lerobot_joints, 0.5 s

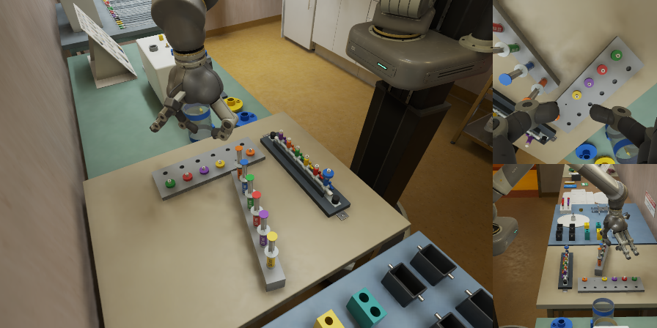R joints -29 42 -28 90 5 64 20, 652 100 183, -1 0 -100, 73 -68 -1, 38, tips 0 -32 158, 30 120 161, 0 29 160, -30 124 157. Torso joints 869. Base. Camera 727 634 599, -22 -68 -70, -94 34 -4
{"j1.pos": -29.1, "j2.pos": 41.6, "j3.pos": -27.8, "j4.pos": 90.0, "j5.pos": 4.9, "j6.pos": 64.1, "j7.pos": 19.8, "grip.pos": 25, "thumb_x.pos": 0.0, "thumb_y.pos": -31.8, "thumb_z.pos": 158.2, "index_x.pos": 30.3, "index_y.pos": 120.2, "index_z.pos": 161.0, "middle_x.pos": 0.0, "middle_y.pos": 29.0, "middle_z.pos": 160.1, "ring_x.pos": -30.3, "ring_y.pos": 124.4, "ring_z.pos": 157.0, "t1.pos": 869.5, "forward.pos": 0.0, "left.pos": 0.0, "turn_left.pos": 0.0}

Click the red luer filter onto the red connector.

{"j1.pos": -21.5, "j2.pos": 55.9, "j3.pos": -25.4, "j4.pos": 77.4, "j5.pos": 9.8, "j6.pos": 61.9, "j7.pos": 14.5, "grip.pos": 25, "thumb_x.pos": 0.0, "thumb_y.pos": -31.2, "thumb_z.pos": 158.7, "index_x.pos": 30.3, "index_y.pos": 123.0, "index_z.pos": 158.2, "middle_x.pos": 0.0, "middle_y.pos": 29.0, "middle_z.pos": 160.2, "ring_x.pos": -30.3, "ring_y.pos": 124.1, "ring_z.pos": 157.0, "t1.pos": 870.8, "forward.pos": -0.2, "left.pos": 0.0, "turn_left.pos": 0.0}
